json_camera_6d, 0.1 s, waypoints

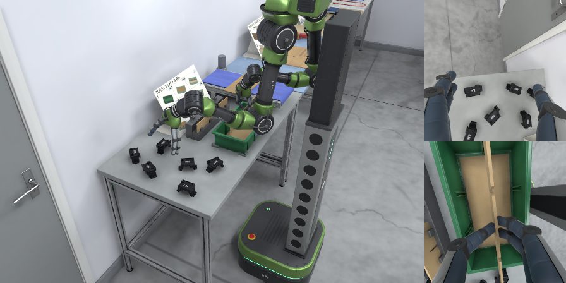R 180 -180 1980, 11 81 57, 86 20 -46, 0, tips 0 -6 144, 12 8 146, -12 8 146. L -207 3 1487, -37 84 39, -75 -52 41, 126, tips 0 75 145, 12 -74 147, -12 -74 147. Base. Camera 2032, -1 -81 -58
{"right": {"position": [0.180, -0.180, 1.980], "rotation": [0.489, -0.545, 0.681, 0.865, 0.201, -0.460], "gripper": 0.000, "thumb": [0.000, -0.006, 0.144], "index": [0.012, 0.008, 0.146], "middle": [-0.012, 0.008, 0.146]}, "left": {"position": [-0.207, 0.003, 1.487], "rotation": [-0.543, 0.141, -0.828, -0.754, -0.516, 0.407], "gripper": 0.126, "thumb": [0.000, 0.075, 0.145], "index": [0.012, -0.074, 0.147], "middle": [-0.012, -0.074, 0.147]}, "base": [0.000, 0.000, 0.000]}

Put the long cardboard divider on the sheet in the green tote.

{"right": {"position": [0.180, -0.172, 1.989], "rotation": [0.489, -0.545, 0.681, 0.865, 0.200, -0.460], "gripper": 0.000, "thumb": [0.000, 0.018, 0.130], "index": [0.012, -0.014, 0.135], "middle": [-0.012, -0.012, 0.135]}, "left": {"position": [-0.207, 0.003, 1.487], "rotation": [-0.556, 0.138, -0.820, -0.745, -0.519, 0.418], "gripper": 0.126, "thumb": [0.000, 0.075, 0.145], "index": [0.012, -0.074, 0.147], "middle": [-0.012, -0.074, 0.147]}, "base": [0.000, 0.000, 0.000]}
